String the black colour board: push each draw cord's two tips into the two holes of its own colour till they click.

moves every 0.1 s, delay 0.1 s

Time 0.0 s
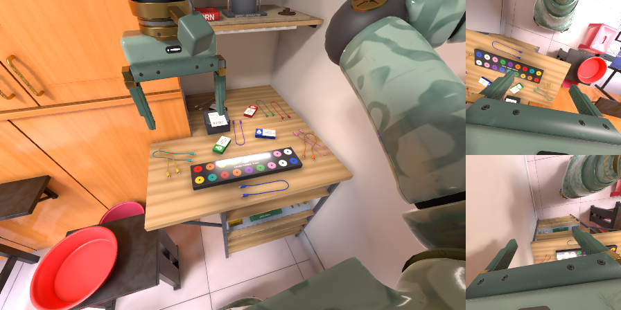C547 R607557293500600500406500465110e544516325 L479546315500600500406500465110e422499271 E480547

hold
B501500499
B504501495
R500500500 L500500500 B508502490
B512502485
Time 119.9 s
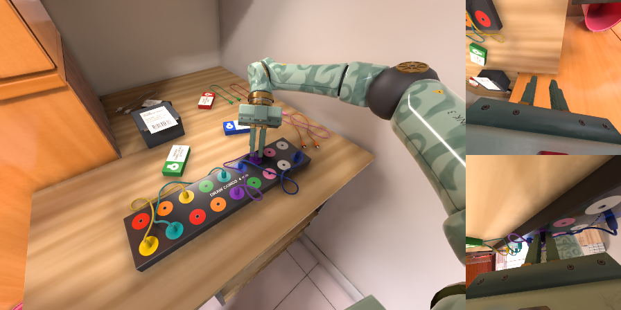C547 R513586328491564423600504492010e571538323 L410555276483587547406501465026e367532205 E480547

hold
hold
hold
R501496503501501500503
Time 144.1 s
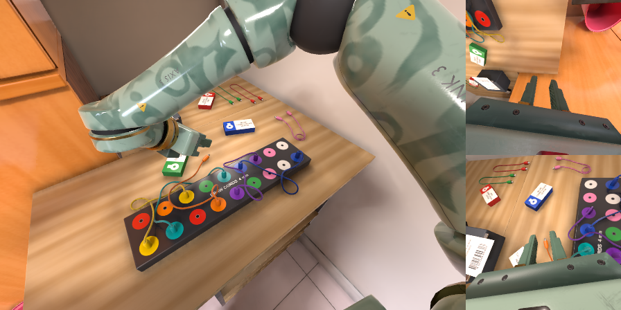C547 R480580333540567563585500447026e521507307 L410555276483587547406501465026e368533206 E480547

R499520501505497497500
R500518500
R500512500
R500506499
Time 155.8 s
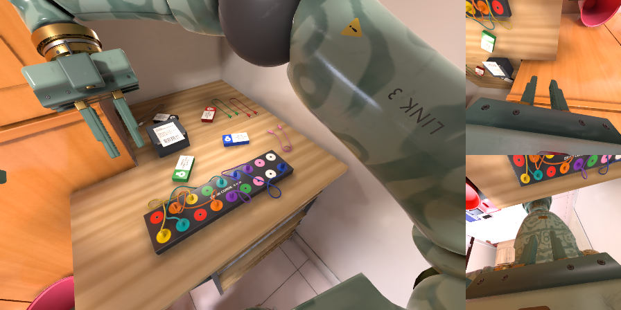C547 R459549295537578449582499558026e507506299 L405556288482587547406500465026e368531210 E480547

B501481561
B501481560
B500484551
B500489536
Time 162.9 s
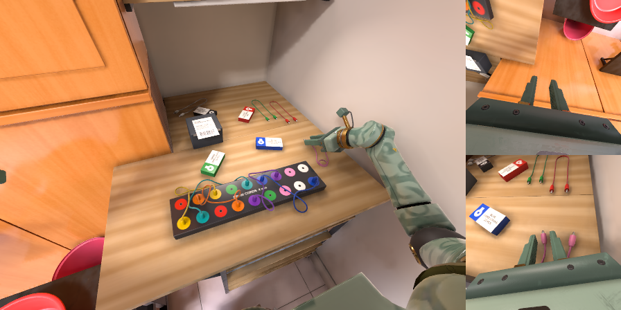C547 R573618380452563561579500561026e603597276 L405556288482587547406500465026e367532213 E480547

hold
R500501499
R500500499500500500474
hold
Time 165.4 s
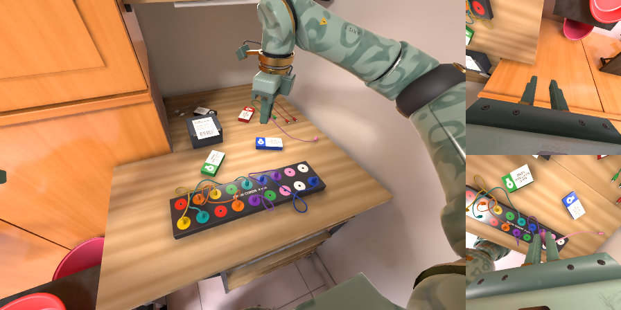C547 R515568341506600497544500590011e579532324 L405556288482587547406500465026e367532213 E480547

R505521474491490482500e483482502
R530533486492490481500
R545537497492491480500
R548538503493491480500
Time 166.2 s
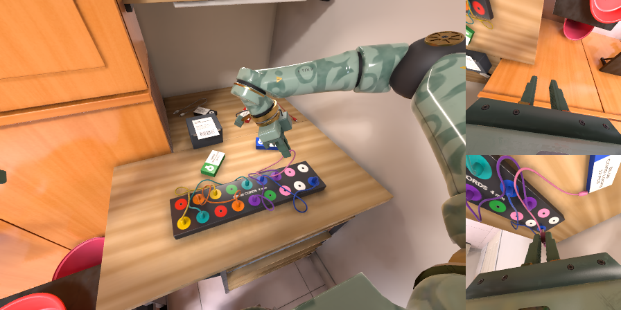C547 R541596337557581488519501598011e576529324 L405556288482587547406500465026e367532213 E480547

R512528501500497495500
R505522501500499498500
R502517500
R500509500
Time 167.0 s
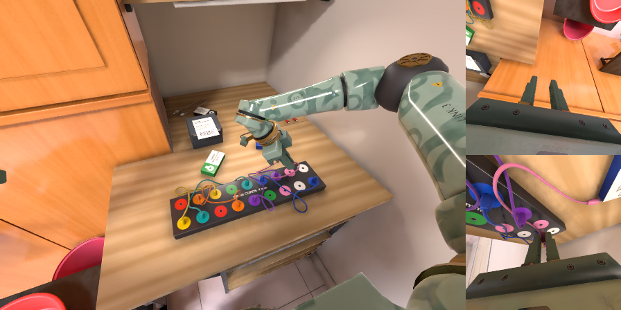C547 R544607338561578489517500599011e574535325 L405556288482587547406500465026e367532213 E480547

hold
hold
hold
hold
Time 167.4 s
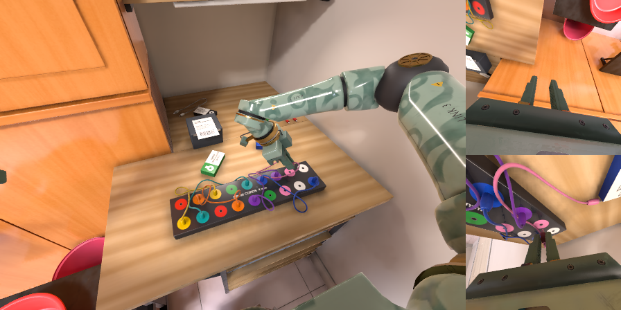C547 R544607338561578489517500599011e574535325 L405556288482587547406500465026e367532213 E480547

hold
hold
hold
hold
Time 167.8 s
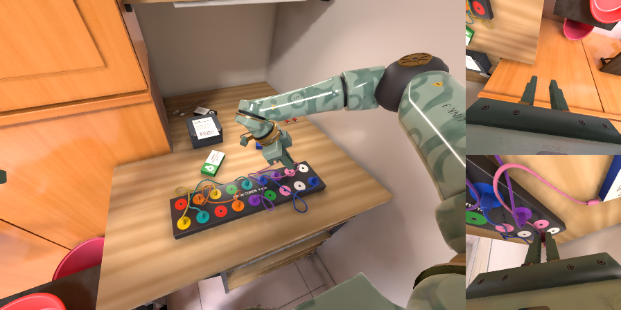C547 R544607338561578489517500599011e574535325 L405556288482587547406500465026e367532213 E480547

hold
hold
hold
hold
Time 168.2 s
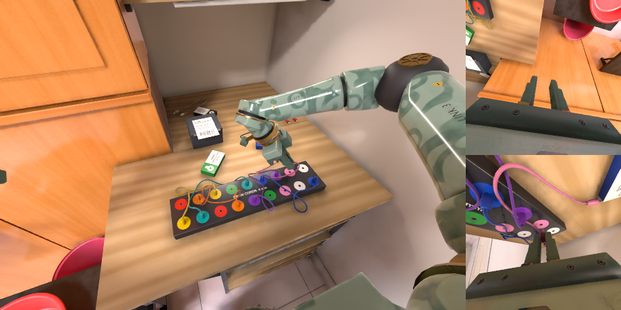C547 R544607338561578489517500599011e574535325 L405556288482587547406500465026e367532213 E480547

hold
hold
hold
hold
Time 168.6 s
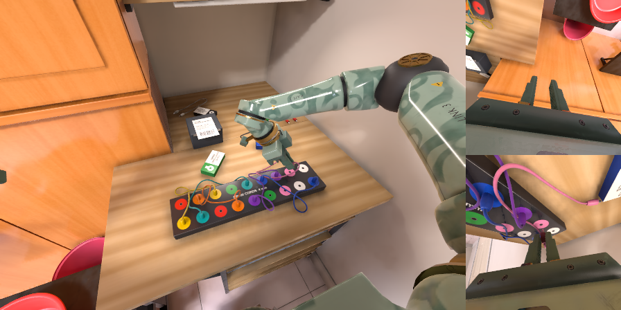C547 R544607338561578489517500599011e574535325 L405556288482587547406500465026e367532213 E480547

hold
hold
hold
hold
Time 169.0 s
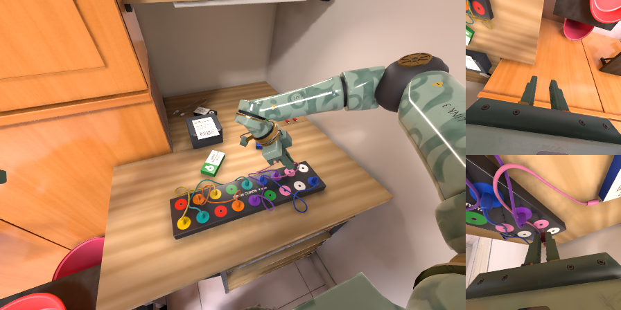C547 R544607338561578489517500599011e574535325 L405556288482587547406500465026e367532213 E480547

hold
hold
hold
hold
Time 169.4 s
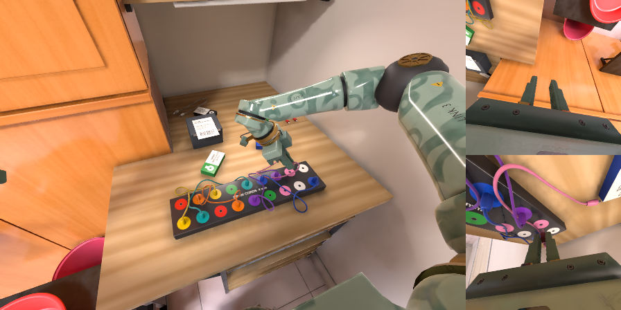C547 R544607338561578489517500599011e574535325 L405556288482587547406500465026e367532213 E480547

hold
hold
hold
hold
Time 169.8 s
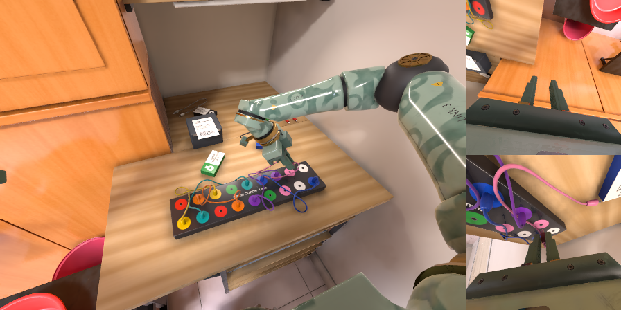C547 R544607338561578489517500599011e574535325 L405556288482587547406500465026e367532213 E480547

hold
hold
R500504499498500499500
R501508498497500498500
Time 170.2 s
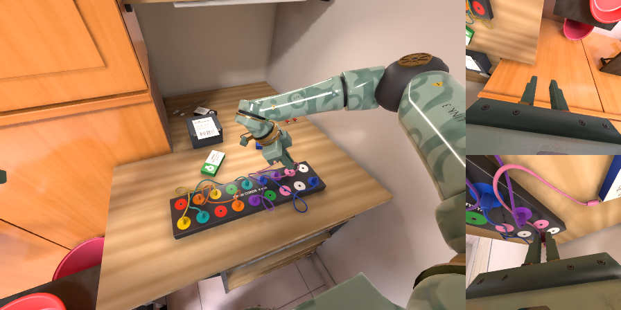C547 R544607338562578488517501599011e574535325 L405556288482587547406500465026e367532213 E480547

R501507499498499498500
R501504500
R500503500500500500500
R500504499
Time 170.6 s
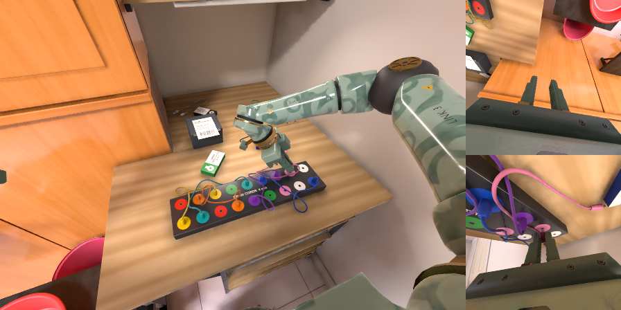C547 R544610337563576487516503599011e572537325 L405556288482587547406500465026e367532213 E480547

R500505499
R501506499
R501507499
R501509499499500502500
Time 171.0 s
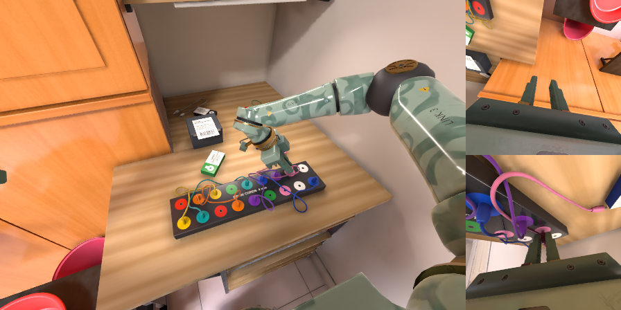C547 R544611338564576487517502599011e572538326 L405556288482586547406500465026e367532214 E480547

R502510499
R502511499
hold
hold
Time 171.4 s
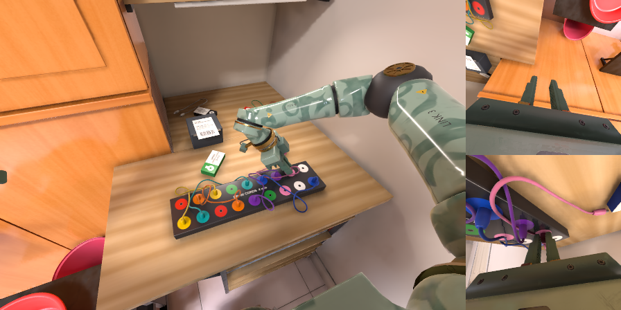C547 R544613338563576487517503599011e572539326 L405556288482587547406500465026e367532214 E480547

R501504499500500501500
R501502499500500500500
R500500499
R500498499
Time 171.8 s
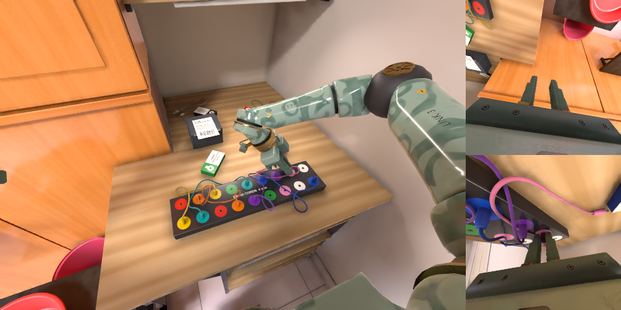C547 R544612337563576487517503599011e572539326 L405556288482587547406500465026e367532213 E480547

hold
hold
hold
hold
hold
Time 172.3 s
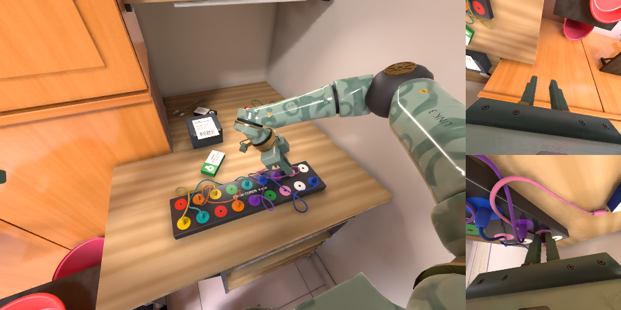C547 R544612337563577487516503599011e572539325 L405556288482587547406500465026e367532213 E480547

R500498499500500499511
hold
hold
hold
R497496501502500501504
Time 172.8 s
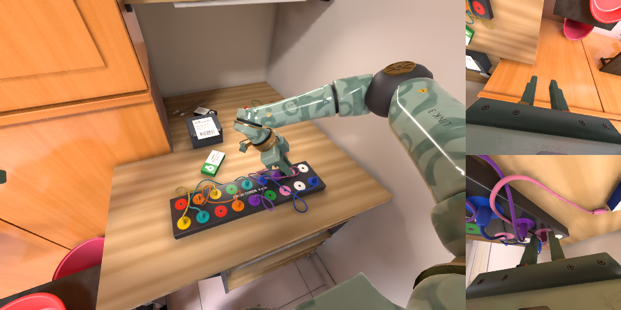C547 R544612337563576487517503599022e572538326 L405556288482587547406500465026e367532213 E480547

R492489502505499503500
R490484503510500504500
R491483504516503505500
R494484506522506506500
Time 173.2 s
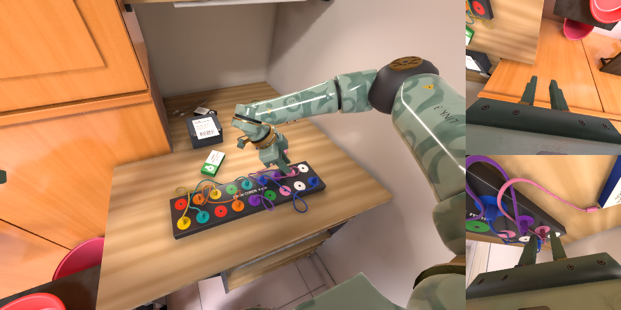C547 R541607338560580495517493598026e574535325 L405556288482587547406500465026e367532213 E480547

R497484507525509507500
R499484509526512508500e515487495
R502485510525513510500e515487494
R504488512523515511500e519492493
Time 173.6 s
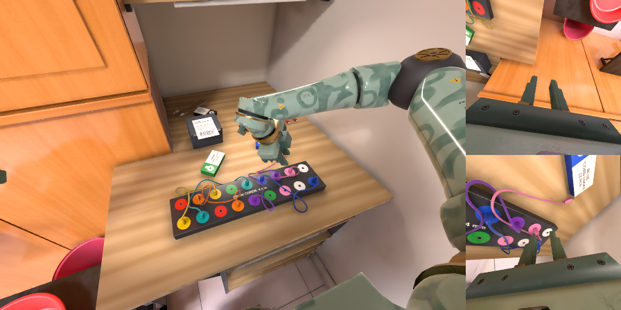C547 R540601342552584517533462586026e580530323 L405556288482587547406500465026e367532213 E480547

R505491514522516513500e518496493
R505493515522516513500e518498493
R506495515521517514500e519498492
R506496516519517515500e518501492
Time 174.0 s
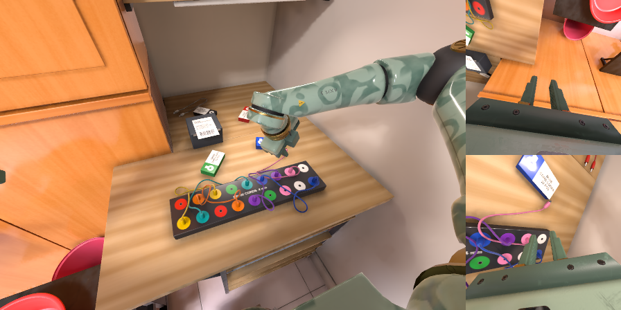C547 R542597348542584534559446560026e588529320 L405556288482587547406500465026e367532213 E480547

R506498515518517516500e517503492
R506499516517518517500e516505492
R506500516516518518500e518508491
R506502516516518518500
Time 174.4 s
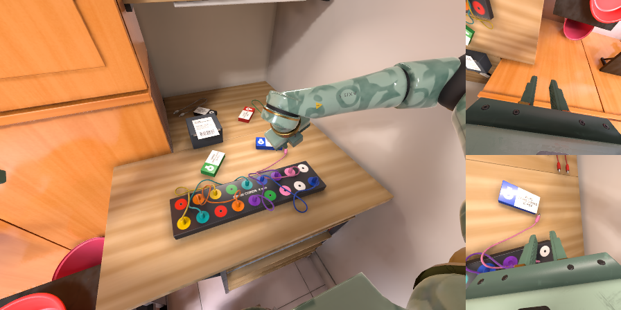C547 R544597355532583545583452528026e596531316 L405556288482587547406500465026e367532213 E480547

R506504516515518518500e515511492
R505508515514519519500e513510493
R504512513512519520500e512512493
R504515510510518520500e511511493
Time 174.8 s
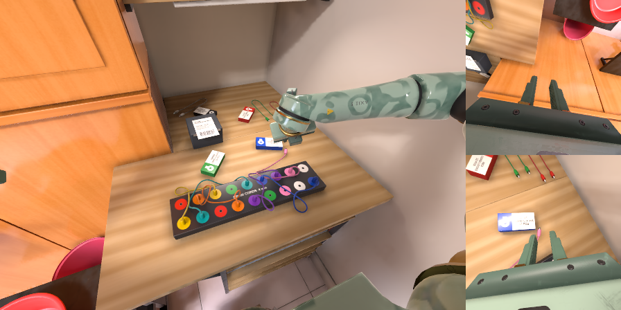C547 R546599362524580555597475494026e601536313 L405556288482587547406500465026e367532213 E480547

R503517507508515519500e508506494
R502519504506512515500e505501497
R501520502503508509500e499501501
R500519501e495502504
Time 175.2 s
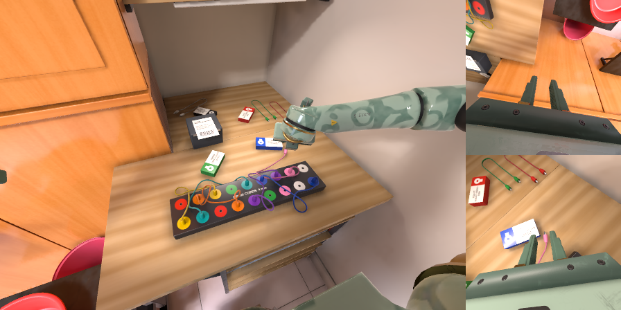C547 R547607365517579559596500472026e603538312 L405556288482587547406500465026e367532213 E480547

R500517499499501500500
R500511499499500499500
hold
hold
